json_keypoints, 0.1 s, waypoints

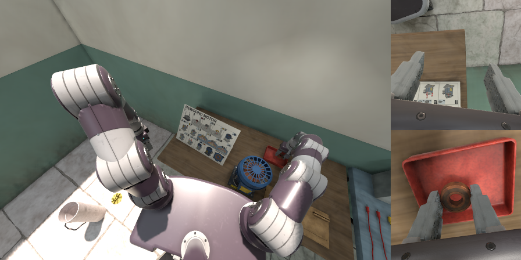R 532 -448 72, 0 -1 -100, 27 96 -1, 39. L 270 375 297, 0 1 -100, 47 88 0, 80. Base. Camera 16 18 916, 55 16 -82, 27 -96 0
{"right": {"points": [532.2, -447.9, 192.4, 524.2, -476.7, 72.5, 540.1, -420.2, 72.2]}, "left": {"points": [270.3, 374.5, 416.9, 294.0, 419.1, 297.1, 246.7, 331.0, 296.6]}, "base": [0.0, 0.0, 0.000]}

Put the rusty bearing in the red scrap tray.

{"right": {"points": [530.4, -448.5, 193.6, 524.0, -471.9, 73.6, 537.9, -425.0, 73.7]}, "left": {"points": [267.6, 375.0, 417.5, 292.4, 419.0, 297.8, 244.2, 331.4, 297.3]}, "base": [-0.1, 0.0, 0.000]}
